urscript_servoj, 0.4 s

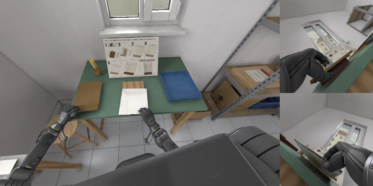R joints -27 11 -16 100 6 31 -4, 401 -105 42, 87 26 -42, 40 12 91, 4, tips 13 29 104, 17 46 105, 4 46 105, -11 44 101, -23 42 91. L joints 16 39 -32 52 -9 64 47, 526 278 30, 61 -64 -47, -32 34 -88, 25, tips 13 -21 104, 18 -58 106, 4 -58 105, -11 -58 102, -23 -60 92. Torso joints 731. Base. Camera 124 -20 633, 57 -17 -80, -28 -96 0
servoj([-0.4677, 0.1875, -0.2831, 1.7485, 0.1009, 0.5405, -0.0657]) # right
rq_move(242) # right
set_thumb([0.013, 0.029, 0.104]) # right
set_index([0.017, 0.046, 0.105]) # right
set_middle([0.004, 0.046, 0.105]) # right
set_ring([-0.011, 0.044, 0.101]) # right
set_little([-0.023, 0.042, 0.091]) # right
servoj([0.2750, 0.6769, -0.5500, 0.9044, -0.1498, 1.1137, 0.8261]) # left
rq_move(177) # left
set_thumb([0.013, -0.021, 0.104]) # left
set_index([0.018, -0.058, 0.106]) # left
set_middle([0.004, -0.058, 0.105]) # left
set_ring([-0.011, -0.058, 0.102]) # left
set_little([-0.023, -0.060, 0.092]) # left
set_torso([0.731])
set_base([0.000, 0.000, 0.0000])

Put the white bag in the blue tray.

servoj([-0.5437, 0.2551, -0.2169, 2.1107, 0.1376, 0.2876, -0.0362]) # right
rq_move(255) # right
set_thumb([0.013, 0.039, 0.101]) # right
set_index([0.017, 0.038, 0.102]) # right
set_middle([0.004, 0.040, 0.103]) # right
set_ring([-0.010, 0.043, 0.101]) # right
set_little([-0.023, 0.041, 0.091]) # right
servoj([-0.1192, 0.8859, -0.3823, 1.4919, -0.0178, 0.7960, 0.7550]) # left
rq_move(138) # left
set_thumb([0.013, -0.012, 0.104]) # left
set_index([0.018, -0.067, 0.106]) # left
set_middle([0.004, -0.066, 0.105]) # left
set_ring([-0.011, -0.067, 0.102]) # left
set_little([-0.023, -0.069, 0.092]) # left
set_base([0.000, 0.000, 0.0002])
